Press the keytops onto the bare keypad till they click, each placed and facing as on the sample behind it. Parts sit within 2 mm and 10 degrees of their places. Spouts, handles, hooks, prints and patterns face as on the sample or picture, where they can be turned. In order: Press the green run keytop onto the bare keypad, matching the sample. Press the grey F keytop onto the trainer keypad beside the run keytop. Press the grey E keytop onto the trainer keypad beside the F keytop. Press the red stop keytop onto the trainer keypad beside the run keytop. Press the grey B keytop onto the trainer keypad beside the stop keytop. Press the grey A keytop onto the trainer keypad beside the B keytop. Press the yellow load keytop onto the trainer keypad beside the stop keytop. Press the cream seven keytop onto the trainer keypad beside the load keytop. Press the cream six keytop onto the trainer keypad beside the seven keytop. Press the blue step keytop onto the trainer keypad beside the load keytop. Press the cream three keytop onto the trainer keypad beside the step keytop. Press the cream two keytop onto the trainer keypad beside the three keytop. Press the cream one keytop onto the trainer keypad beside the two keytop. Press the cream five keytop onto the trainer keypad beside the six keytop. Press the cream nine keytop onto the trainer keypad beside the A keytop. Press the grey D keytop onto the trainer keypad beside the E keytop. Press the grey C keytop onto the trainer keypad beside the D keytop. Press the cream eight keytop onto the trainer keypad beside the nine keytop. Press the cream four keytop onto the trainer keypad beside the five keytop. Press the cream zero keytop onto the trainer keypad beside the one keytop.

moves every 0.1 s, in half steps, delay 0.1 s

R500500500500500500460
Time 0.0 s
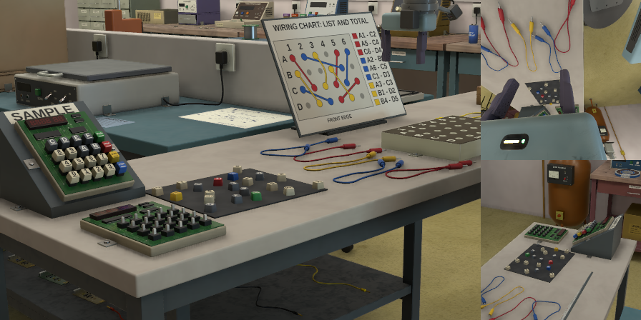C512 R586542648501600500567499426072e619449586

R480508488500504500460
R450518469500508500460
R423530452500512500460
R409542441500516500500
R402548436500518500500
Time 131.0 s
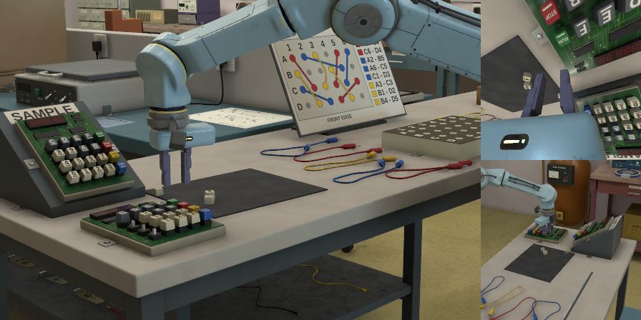C512 R468584582499600501403500475024e543508558

R530514554488602499500
R530514554489602501500
R528514555490604503500e502496499
R527514556489604505500e502498495
R526514554492600506500
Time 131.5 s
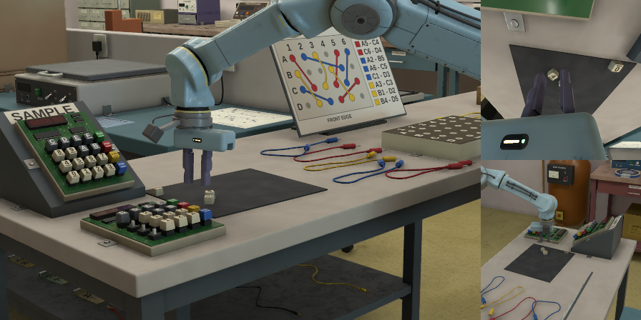C512 R475587596495600494420500560024e543507559

R526514554494594505500
R521514541495576507500
R516512530496556506500
R509506518499532503500
R503504510500514500500
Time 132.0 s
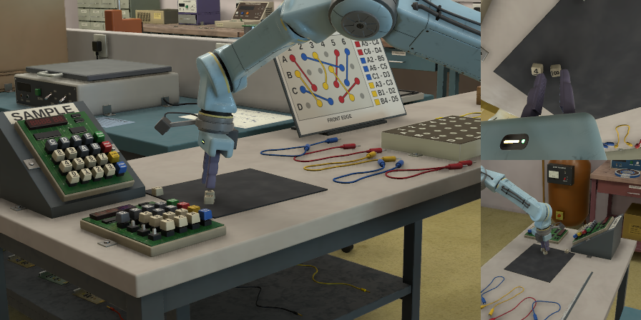C512 R481591608484599497481500598024e543507557

hold
hold
hold
R498508501500502500500
R496516502
R498518501500502500500
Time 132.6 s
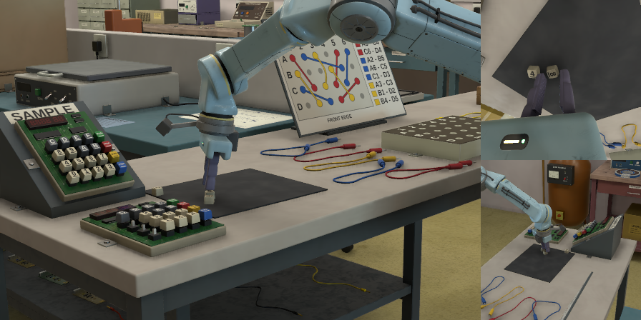C512 R481593608484599497484500599024e543509557

R497512499500500500476
R499506498
R501502497
R501500497
hold
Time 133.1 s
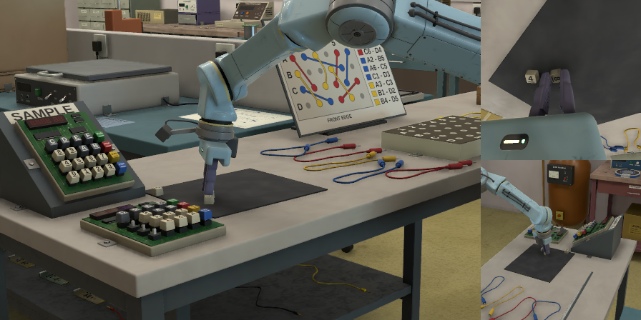C512 R481594608484599497484500599015e542510557

hold
hold
hold
R500478500
R497460495
R486462469500492500500
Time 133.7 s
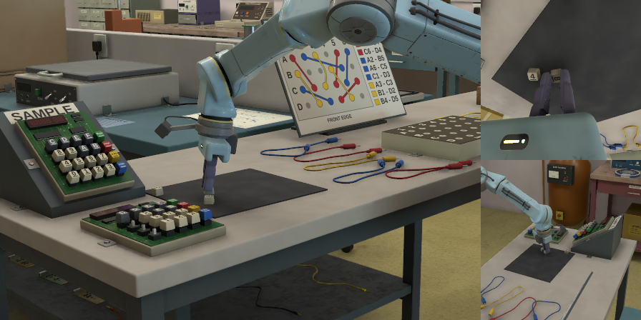C512 R481591608484599497484500599015e543509557

R471474439500484500500
R459478411500478500500
R452478399500474500500
R450478393500472500500
R451478395501470502500
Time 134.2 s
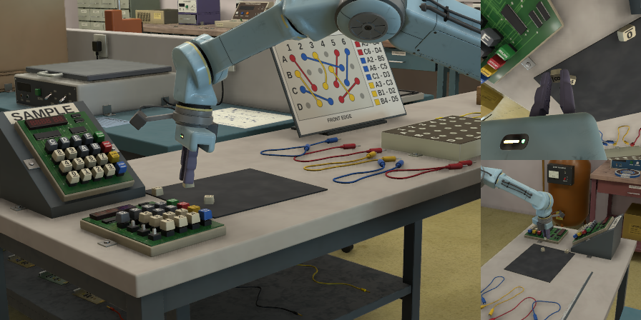C512 R471584587485599494466500594015e544507550

R452486397501470502500
R452496394500472500500
R452502399500474500500
R456502406500474500500
R466506425498480501500
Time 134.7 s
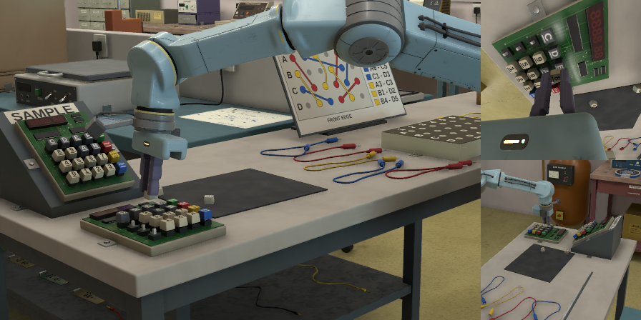C512 R457581559487599491442500582015e542516544

R475510447498486501500
R484508470500492500500
R493508486500496500500
R498504496
R500502500
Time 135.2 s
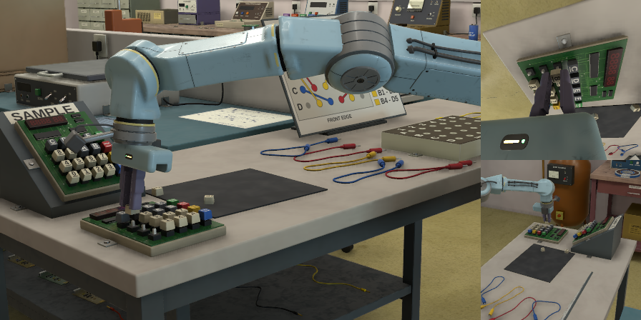C512 R452584548488599490435500576015e539526545

hold
hold
hold
R500510500
R500520500500502500500
R499524498
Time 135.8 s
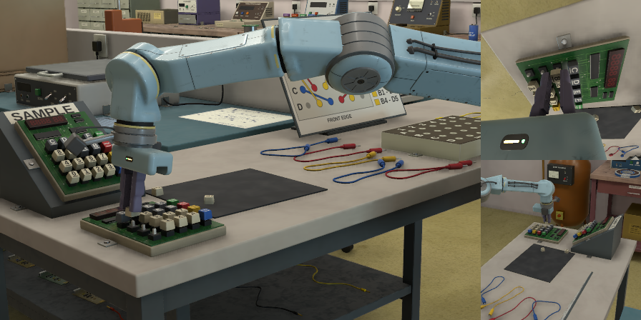C512 R452586549488599490435500576015e539527545

R499522498
R497534499
R495548498
R493556499
R493556499
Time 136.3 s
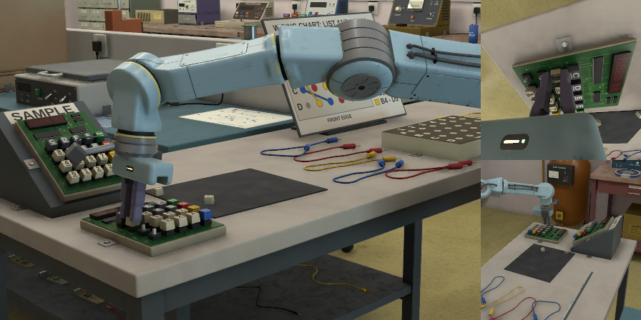C512 R452588548487599489435500576015e538529546

R496530500
R499502503
R499496503
hold
hold
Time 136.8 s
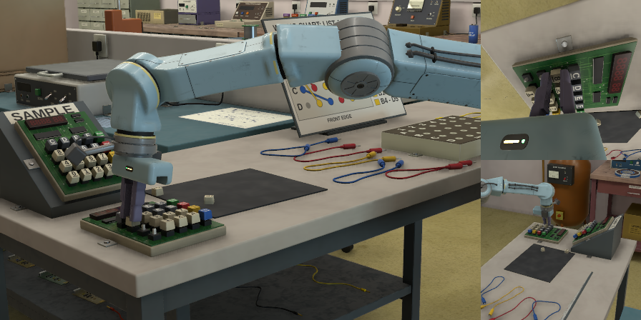C512 R452588548488599489435500576015e539528545

R498496501500502500510
R499496503500502500509
hold
hold
R500496500
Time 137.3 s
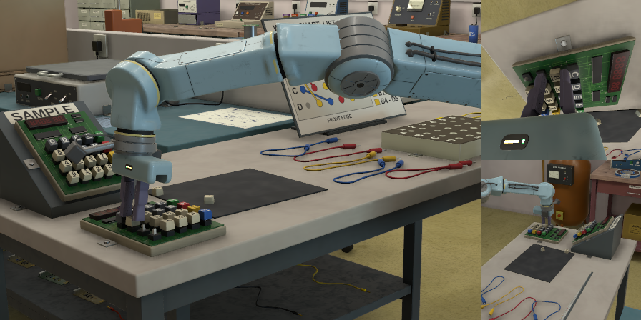C512 R452588549488599490436500577024e539527545

R500484500
R503472505500496500500
R516476532502486499500
R534490561504472498500e511454499
R548498585504462495500
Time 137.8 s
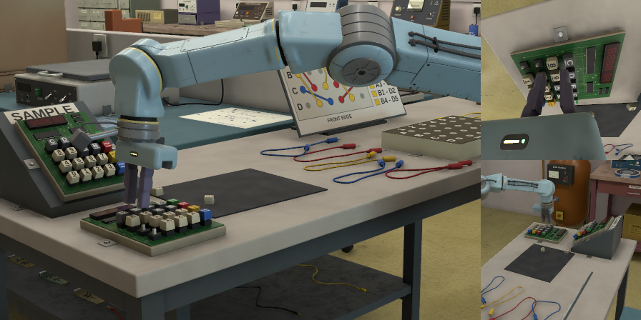C512 R454583553489599490430500571024e540523546

R556502600506456495500
R558502605507454496500
R558504605507452496500
R556516604507452496500
R551530600508456498500
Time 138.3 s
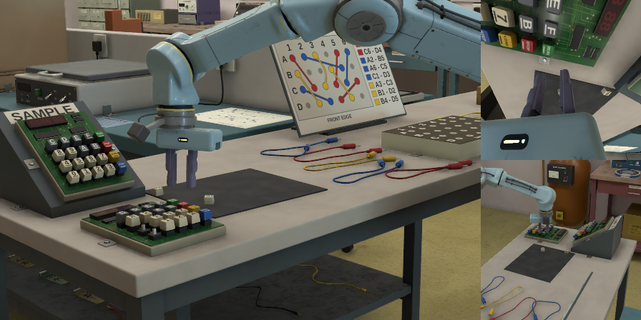C512 R472585583497600493405500531024e544507555

R542532577506466499500
R531528556506476499500
R517520534504486498500
R507512514502492499500
hold
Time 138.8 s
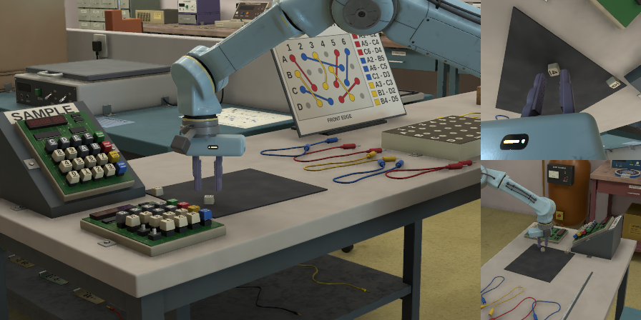C512 R479591597500600496401500511024e544505561

hold
hold
R501510502500498500500
R505518504500496500500
R505518504500496500500
R501512502500498500476
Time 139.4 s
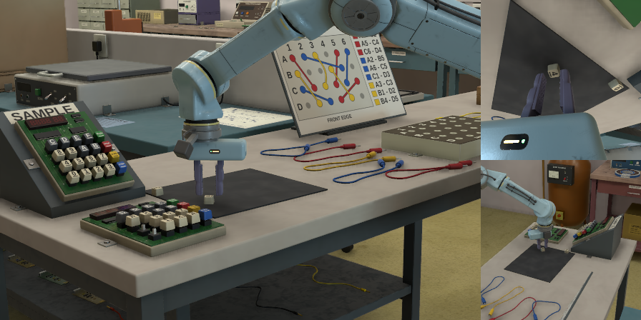C512 R480594597500600496400500508024e543506562

hold
R502502499
hold
hold
hold
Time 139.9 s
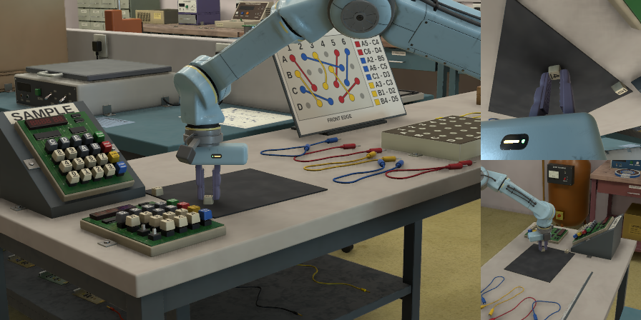C512 R480595597500600496400500508015e543506562

R500478500
R499458494500502500500
R486454464500514500500
R472462431500528500500
R461466403500540500500
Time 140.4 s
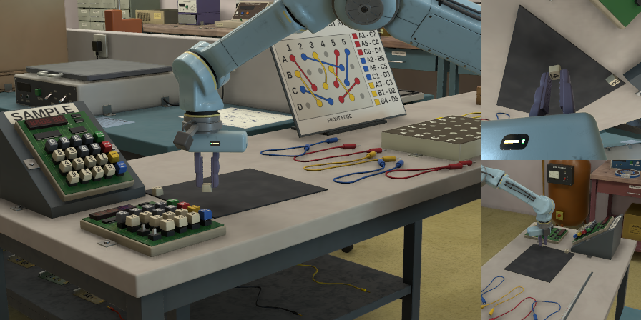C512 R478587592499600496401500515015e545504557

R455470390500548500500
R452484385499548498500
R453496387497548499500
R457502390498546501500
R460502395500544500500
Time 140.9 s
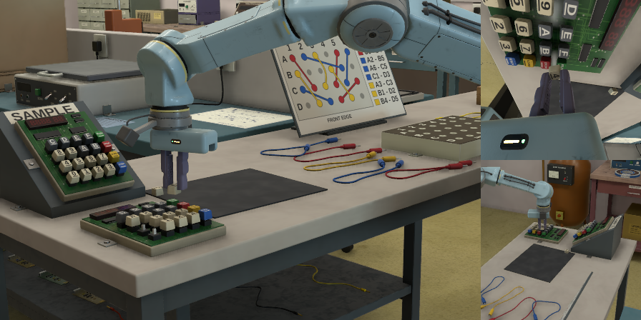C512 R465582562498600496418501557015e543515542

R466506416500536500500
R474510441498526501500
R485510467498514501500
R494508488501506502500
hold
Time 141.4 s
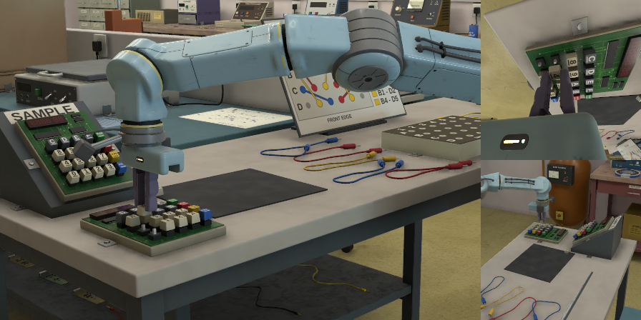C512 R458584545497600497435500576015e541525540

R500502500
R498502501
hold
R500500500
hold
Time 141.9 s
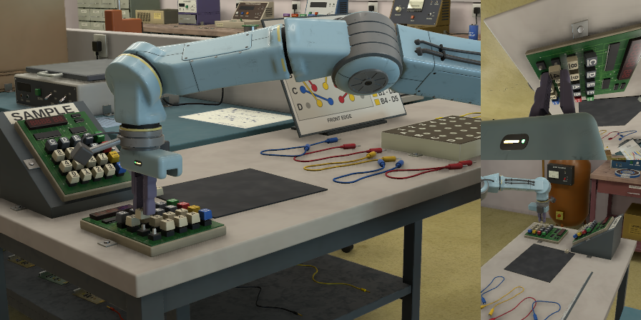C512 R458584544497600498435500576015e541525540

R500502500
R500510500
R500520500
R499522498
R499524498
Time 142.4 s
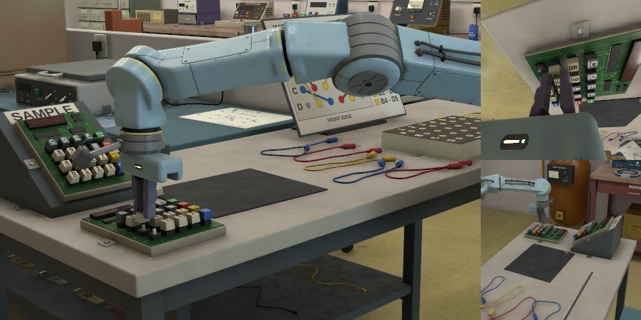C512 R458586545497600498435500576015e541526539

R497534499
R495546498
R495556498
hold
R496530500
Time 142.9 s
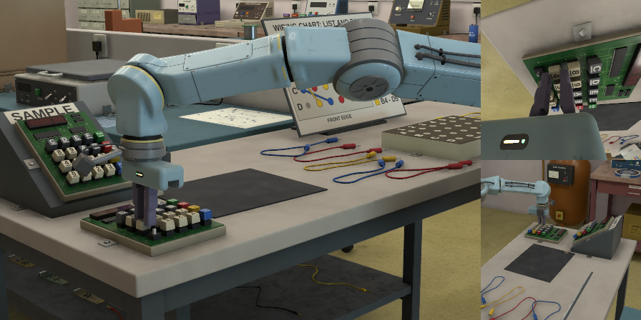C512 R458589544496600497435500576015e540528540

R498504501
R498498501
R498496501
hold
hold
R498496501500500500510
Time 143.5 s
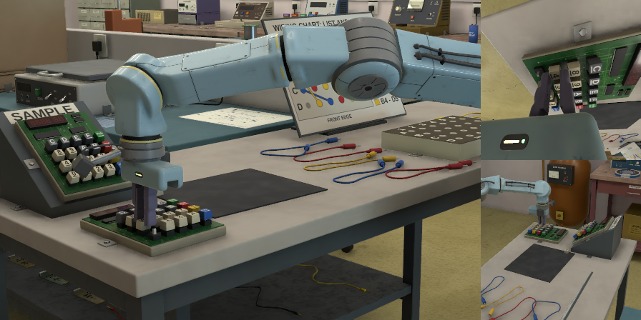C512 R458589544497600498435500576015e540527539

R498496501500500500509
hold
hold
R500492500
R500476500
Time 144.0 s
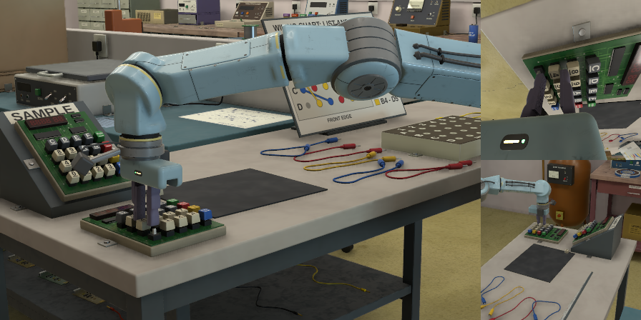C512 R458588545497600498435500576024e540527540

R501472520498512501500
R501482554496536505500e506474504
R500494588494558510500e505470504
R499498608495572512500e504474512
R499500620496578513500e500482518
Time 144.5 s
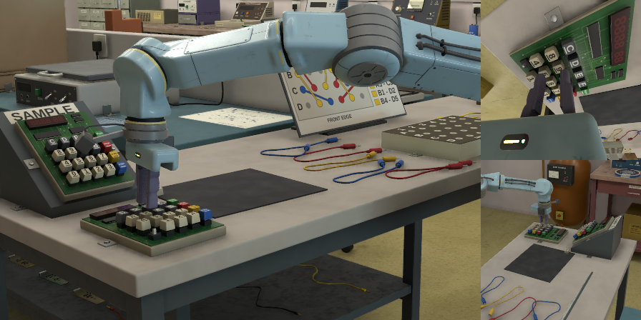C512 R458583558491600497462500593024e541520542

R499504624498580514500e497494520
R501510621500578513500e492508520
R500518623502580513500
R501522625505580513500
R501522616506574512500
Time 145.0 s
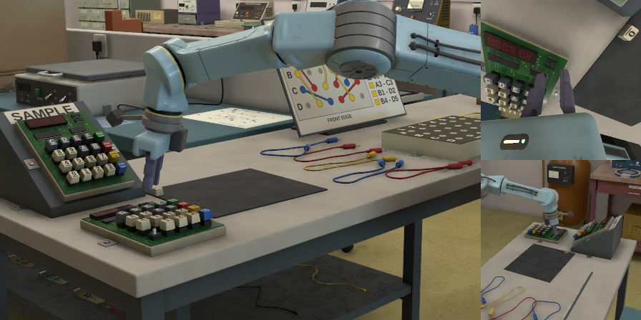C512 R458586593479597509538500593024e539524549

R502520600507564510500
R502520578505550506500
R501514551505534504500
R500508527504516503500
R500504509501506502500
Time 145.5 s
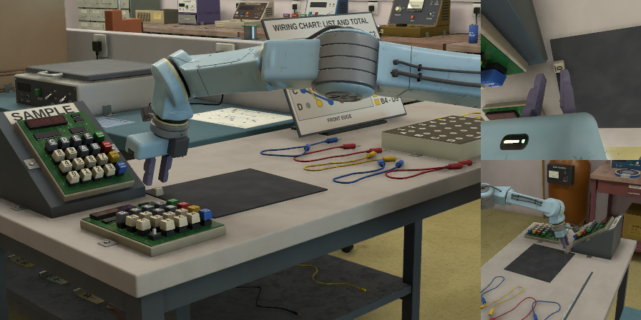C512 R459590615480595524577500564024e536532556

hold
hold
R500504504
R503508510500502500500
R500510509
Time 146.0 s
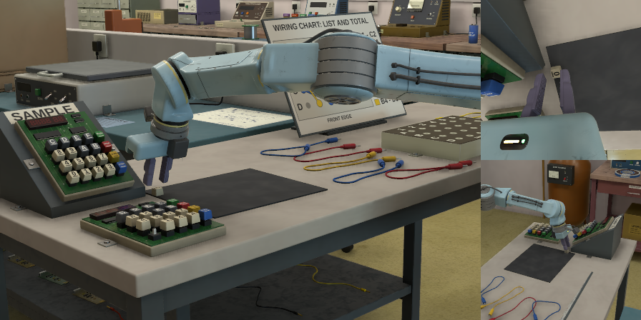C512 R459591616480595524578500563024e536532556

R497510504
R499512503
R499512503500500500476
R496512502
hold
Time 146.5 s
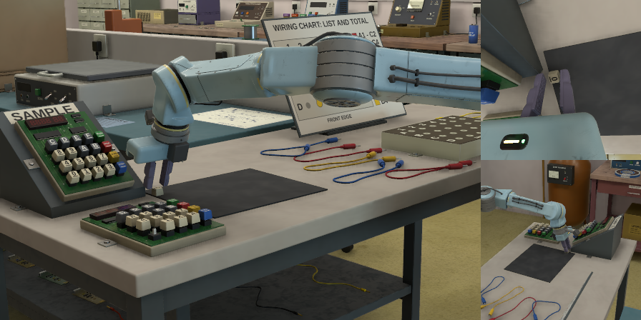C512 R459593617479595524578501563023e536534557

hold
R503510505501502497509
R503510505
hold
hold
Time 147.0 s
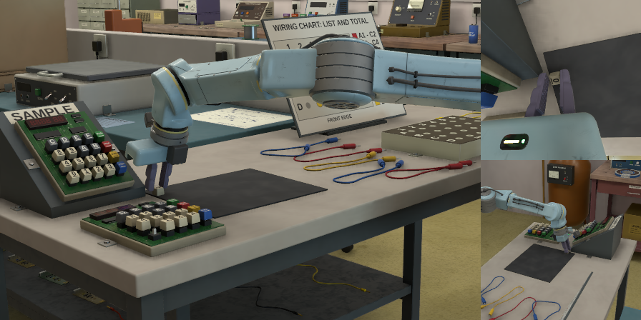C512 R459594618480595524579500562022e536535558

R496498497
R498484496
R498472496500498500500
R499476489
R502494486500498500500
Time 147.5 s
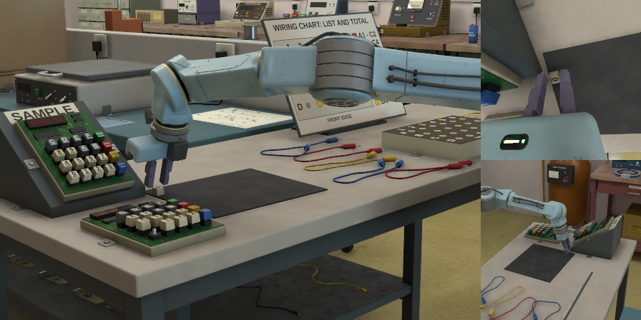C512 R459591617481595525578500562024e536533558

R503504492500498500500
R501502497
hold
hold
R503504501500498500500
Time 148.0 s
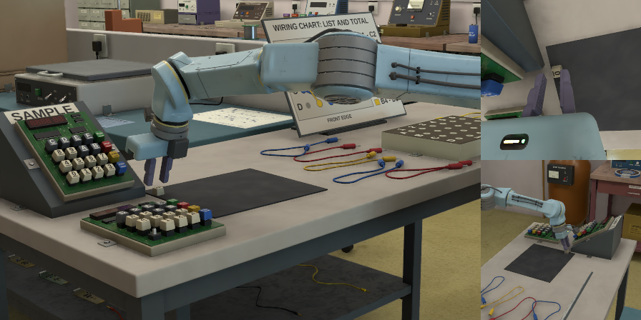C512 R459591615480595524578500563024e536532556

R505508504500496500500
R503508505
R500508504
R497510504
R497512504500500500476
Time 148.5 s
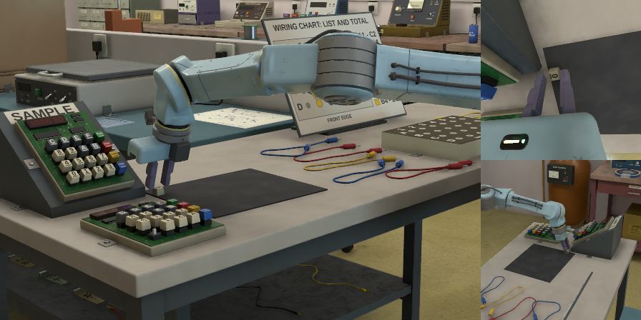C512 R460593616480595524576500565024e536533556

R498508501
hold
R497500499
hold
hold
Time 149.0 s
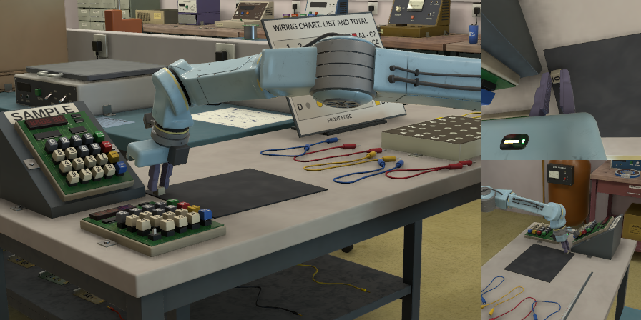C512 R459594616480595524576500565015e536534557

hold
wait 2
R502478499
R501460493500496500500
R501460459500476500500
R499474420500454500500e517460442
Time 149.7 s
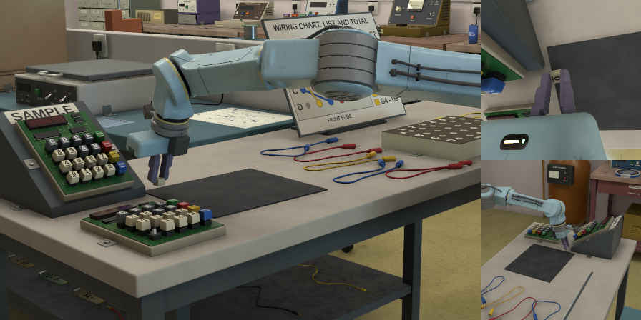C512 R459588613478595522571500570015e537529554

R500480386500436500500
R502480373500426500500
R506476367500422500500
R506476362500422500500
R504484363500422500500
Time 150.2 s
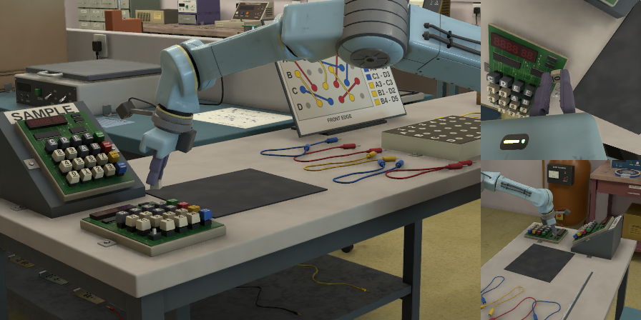C512 R460582578469595503510500600015e545513537

R504494363500420500500
R506498367500422500500
R506500376500428500500
R505506401500442500500
R504512428500458500500
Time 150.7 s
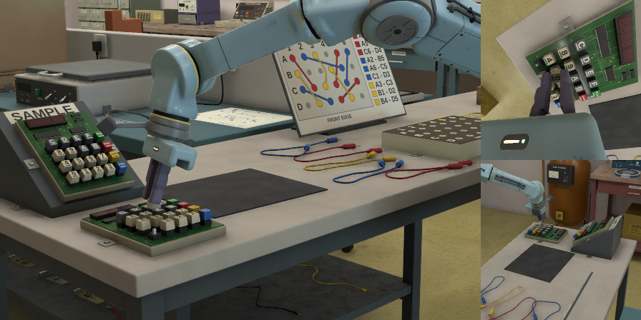C512 R460582544474595483444499583015e549508532

R502510461498476501500
R501506484498490501500
R500504496
hold
hold
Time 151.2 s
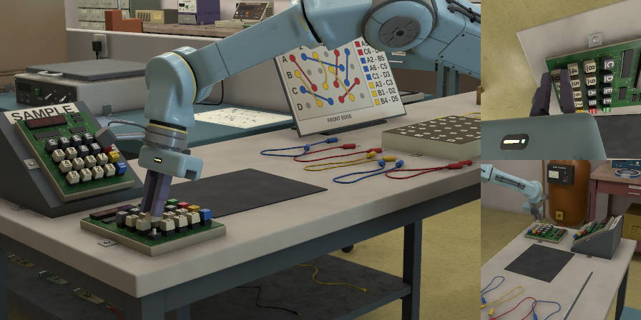C512 R461583538476595479435500576015e549509531

hold
R500510500500502500500
R502520499500506500500
R502524499
R500524500
R496534500
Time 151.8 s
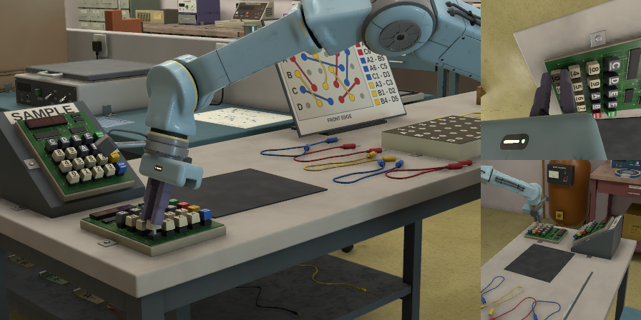C512 R461587538475595480437500578015e549510530

R492546497
R491556496
hold
R495528498
R498502501
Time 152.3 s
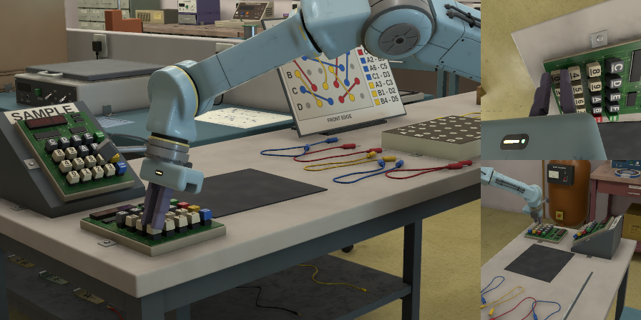C512 R461588538475594479437501577015e548512531

R500494500
hold
hold
R498494501502500499510
R498494501502500499509
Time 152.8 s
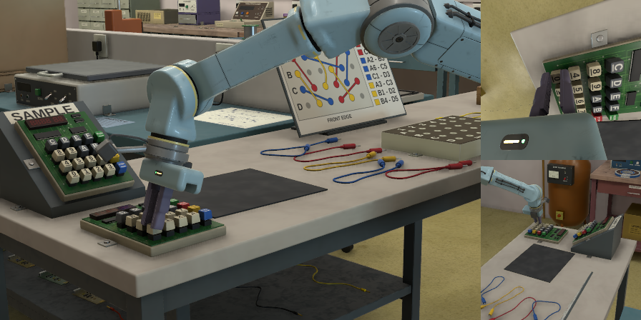C512 R461588538475595480437500577016e549511530

hold
hold
R503498501
R503484501
R503466501
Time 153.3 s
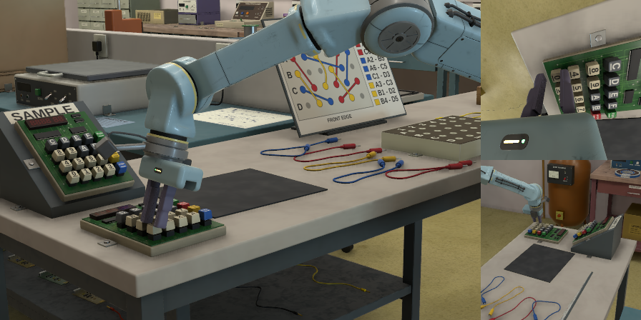C512 R461586538475595481437500577024e549510530

R510448502
R519434502e523458493
R531428504e533448490
R540436504
R539450507
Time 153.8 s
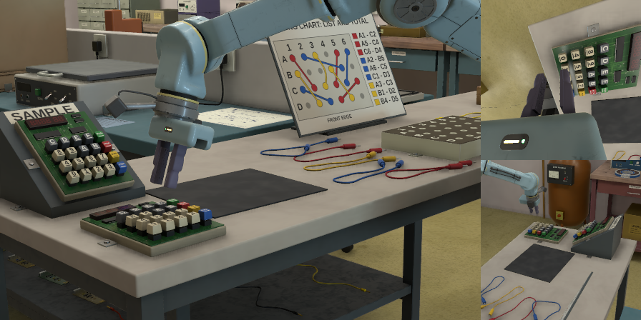C512 R467569539475595480437500578024e556497529

R533468503
R519486502
hold
hold
hold
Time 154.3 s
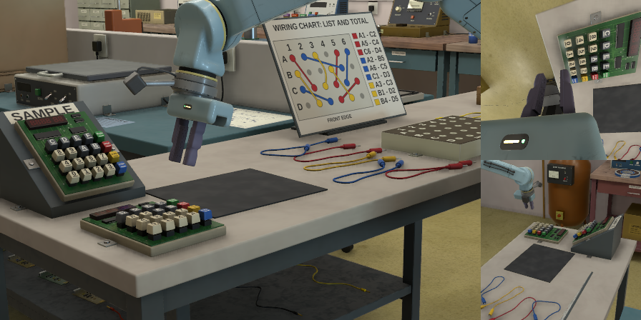C512 R472564539475595481437499577024e560492528

hold
hold
hold
hold
hold
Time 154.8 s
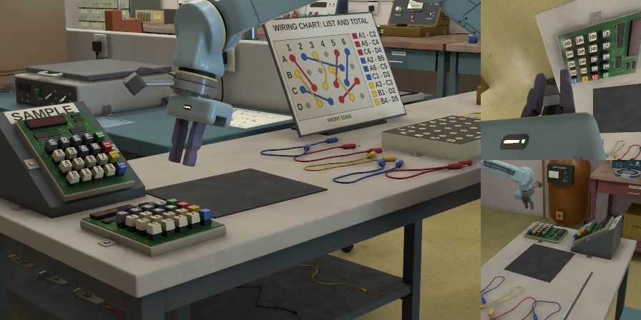C512 R472564539476595481437500577024e560492528

hold
hold
hold
hold
hold
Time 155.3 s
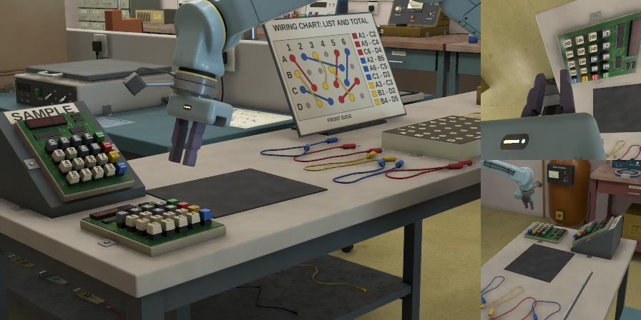C512 R472564539476595481437500577024e560492528

done
